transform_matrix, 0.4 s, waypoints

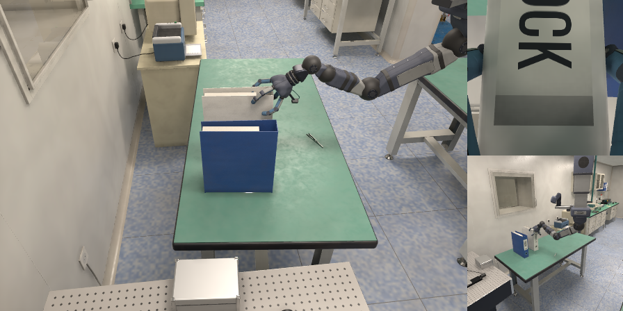R 605 -396 312, 65 -42 -63, 76 34 55, 98, tips 0 -61 146, 55 6 146, 6 53 147, -53 -6 147. Base. Camera 1376 576 1049, -42 -64 -64, -83 56 0
matrix: 0.018 0.760 0.650 0.605 0.840 0.341 -0.423 -0.396 -0.543 0.553 -0.632 0.312; gripper: 0.098; thumb: 0.000 -0.061 0.146; index: 0.055 0.006 0.146; middle: 0.006 0.053 0.147; ring: -0.053 -0.006 0.147
base: 0.000 0.000 0.000

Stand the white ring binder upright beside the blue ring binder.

matrix: 0.032 0.746 0.665 0.606 0.831 0.350 -0.433 -0.398 -0.555 0.566 -0.609 0.316; gripper: 0.082; thumb: 0.002 -0.031 0.142; index: 0.012 -0.022 0.131; middle: -0.022 0.012 0.131; ring: -0.011 0.023 0.130
base: 0.017 0.012 -0.005
